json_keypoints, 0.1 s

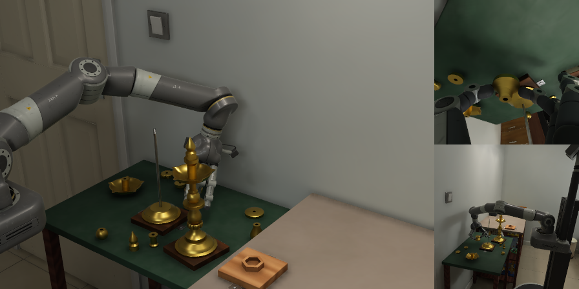R 679 -86 69, -27 21 -94, -68 -73 3, 46, tips 0 -37 159, 30 108 169, 0 32 160, -30 108 169. Base. Camera -630 -1249 1002, 71 57 -41, 62 -79 -3
{"arm": {"points": [711.1, -111.3, 181.3, 701.1, -62.3, 67.4, 656.2, -110.3, 69.7], "thumb": [0.0, -36.9, 159.5], "index": [30.3, 108.0, 169.2], "middle": [0.0, 32.2, 160.5], "ring": [-30.3, 108.5, 169.3]}, "base": [0.0, 0.0, 0.000]}

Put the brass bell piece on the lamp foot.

{"arm": {"points": [692.8, -115.1, 229.5, 683.9, -69.8, 115.8, 644.2, -101.9, 117.6], "thumb": [0.0, -24.8, 154.5], "index": [30.3, 105.7, 170.8], "middle": [0.0, 14.8, 153.0], "ring": [-30.3, 106.7, 170.5]}, "base": [0.1, 0.0, 0.000]}
